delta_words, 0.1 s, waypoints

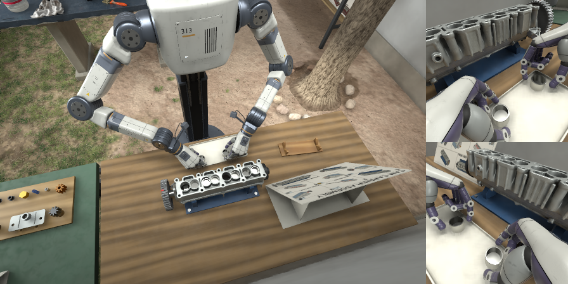R -47 921 427, 39 87 31, 62 0 -79, 30, tips 15 16 124, 15 78 125, 6 44 74, -10 40 66, -22 39 59. L 75 921 461, -50 86 5, 10 0 99, 30, tips 14 -16 124, 15 -78 126, 6 -43 74, -10 -40 66, -22 -39 60. Base. Camera 950, 1 87 49, 100 -1 0

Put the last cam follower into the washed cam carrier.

R right 0 cw 1 close 7t500505500i500495500m500500500r500500500l500500500 L right 1 tipaway 0 close 7t501495500i500505500m500500500r500500500l500500500 B500500500
